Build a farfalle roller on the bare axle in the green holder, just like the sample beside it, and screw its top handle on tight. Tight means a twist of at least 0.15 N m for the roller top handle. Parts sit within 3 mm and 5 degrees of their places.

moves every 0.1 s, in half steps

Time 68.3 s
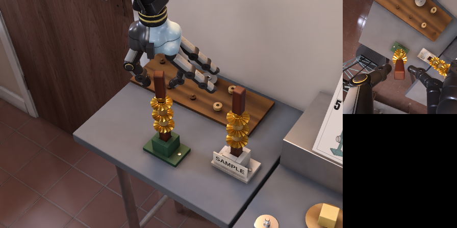C546 R479706477500600501600500494042t500466676i530625657m500531678r470623658e443527484

R499498503500406500500
R499500503500406500500r500502498
R499500498501406502500
R501500497501406502500
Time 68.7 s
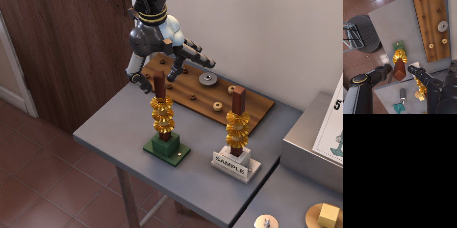C546 R479706477500600500582500558042t500466676i530625657m500531678r470623659e445526478

R498498501502406499500e513496470
R499500503502406499500
R498500501500406500500
R499500498500406500500
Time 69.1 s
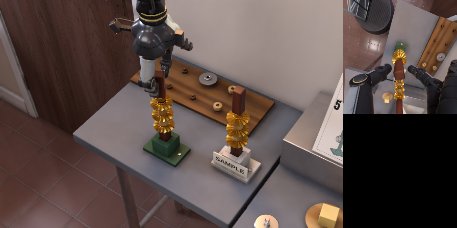C546 R479706477499600500528500596042t500466676i530625657m500531678r470623659e448526472

R500500500500406500500
R499498498502406499500
R500500500502406499500
R500500500500406500500
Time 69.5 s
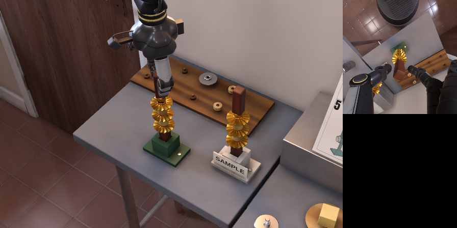C546 R479706477500600500462500592042t500466676i530625657m500531678r470623659e450525466

R499500498500406500500
R498500501500406500500t500503500m500498500r500502498
R499500498500406500500t500505500m500495500
R499500498500418500500t500505500
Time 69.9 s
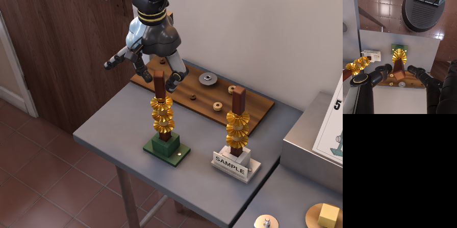C546 R478706477500600499412500548038t500468676i530625657m500530678r470622659e452526461

R500500500502452499500t500505500m500495500
R500500500502484499500t500505500m500495500
Rt500505500m500495500
Rt500505500m500495500
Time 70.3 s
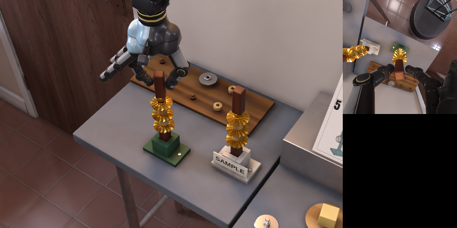C546 R479706477500600500404500528027t500474676i530625657m500524678r470622660e453526458

Rt500505500m500495500
Rt500501500m500495500
Rt500502499m500496499
R498500501500526500500t500506497i500497502m500491496r500499500
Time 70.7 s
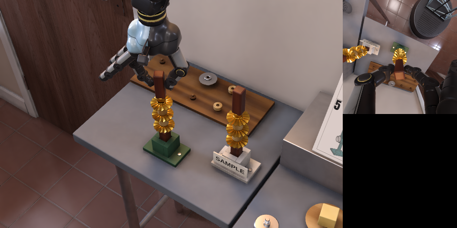C546 R479706477500600500404500529022t500476676i530624657m500520678r470622660e453526458

R498500501498564501500t500511496i500493506m500486494r500496504
R499500503498590501500t500511496i500492506m500485494r500493506
R499498503500596500500i500492506r500493505e486498532
R500498500500594500500i500492506r500493505
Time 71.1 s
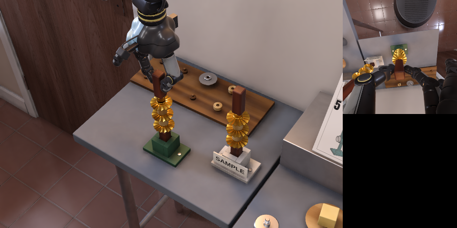C546 R478706477500600500438500579020t500477675i530615665m500520678r470613666e451526463

R500498500500594500500t500511497i500492505r500493505
R500498500498596501500i500492505r500493505
R499500503500596500500i500492505r500494504
R500500500500594500500i500492505r500498501
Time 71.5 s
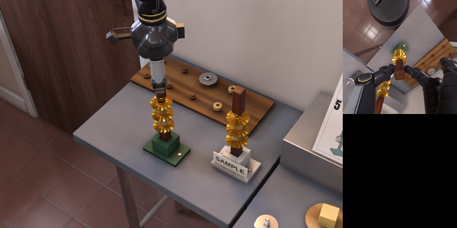C546 R478706477500600500501500600019t500477676i530606671m500520678r470606672e449526469

R500500500500594500500i500492505r500501499
R500500500498594501500i500492504m500485494r500499500
R499500503501594502500r500497502
R500500500500594500500e486504532
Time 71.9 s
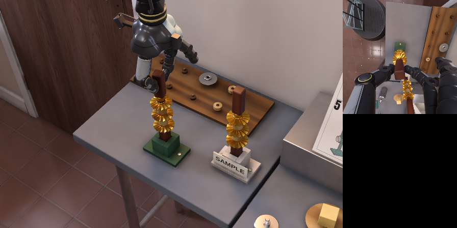C546 R478706478499600501563500577019t500477676i530597675m500520678r470605672e447526474

R501500497500594500500i500497501r500496502
R500500500498594501500r500499500
R501500502498594501500
R501500502500594500500r500498501
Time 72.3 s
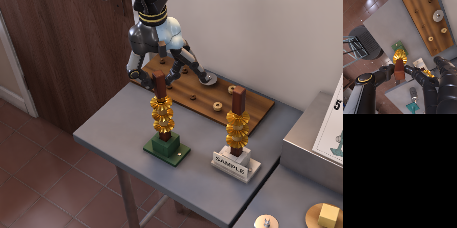C546 R479706477500600500598500521019t500477676i530595676m500520678r470603673e444527482

R500500500500594500500r500496502
R501500497500594500500
R500500500498594501500
R500500500498596501500r500497501e474516553
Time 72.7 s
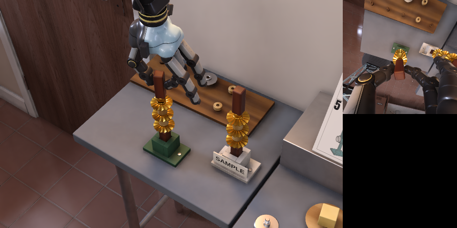C546 R479706477500600500590500456019t500477676i530595676m500520678r470599675e440529490

R500500500500596500500e474518553
R499500498500594500500
R499502498500594500500r500498501
R499502498498594501500
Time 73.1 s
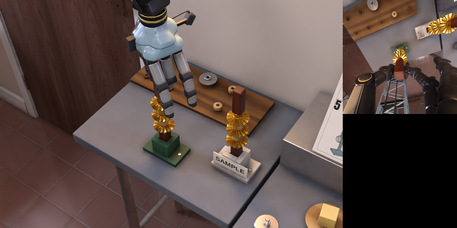C546 R479706477500600501543501410019t500477676i530595676m500520677r470596676e435532500

R499500498498596501500t500509496m500486495
R500502500498594501500t500504499m500494498r500500499
R500502500499592498500t500499500m500500501r500501499
R500500500499568498500m500501500e482516529
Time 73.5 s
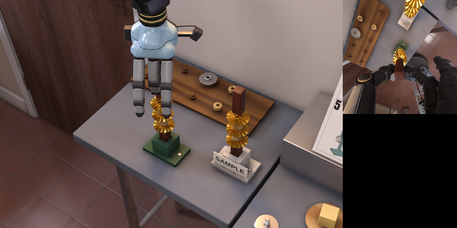C546 R479706477501600500479501402022t500476676i530595676m500521678r470595676e431536507

R499502498500534500500t500499500
Rt500499500m500500499
Rt500498500m500501500
R500498500500476500500t500494500i500506497m500506500r500506498
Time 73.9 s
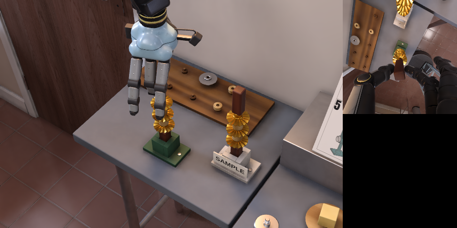C546 R479706477500600500472500404025t500474676i530595676m500522678r470596675e430538509

R500498500500442500500t500490500i500516491m500510500r500514492
R501500502500416500500i500517491r500517490
R502500499500408500500t500495500i500516490m500505500r500516490
R500498500500406500500i500513491r500513491e519480462
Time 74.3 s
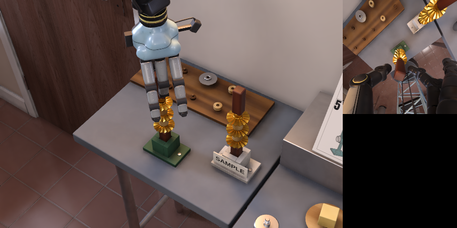C546 R479706477500600500529500404042t500466676i530613666m500531678r470615665e433535504

R498498501502404499500i500512491r500511491
R499500503502404499500i500509493r500508494e524482458
R501500502502404499500
R500500500500404500500i500502498
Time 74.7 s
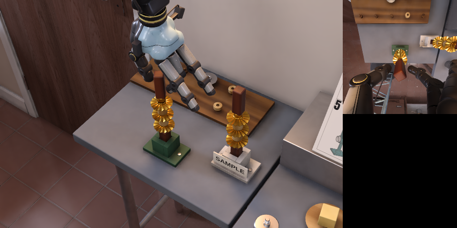C546 R479706477501600501583500444042t500466676i530624658m500531678r470624657e438531495

R498500501500406500500
R500498500500406500500i500501499
R500498500501406502500
R500498500501406502500
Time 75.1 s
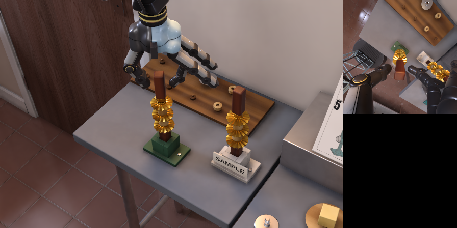C546 R479706477500600500600500507042t500466676i530624657m500531678r470624657e442528486

R498500501501406502500
R498500501502406499500
R498500501502406499500
R499500498502406499500
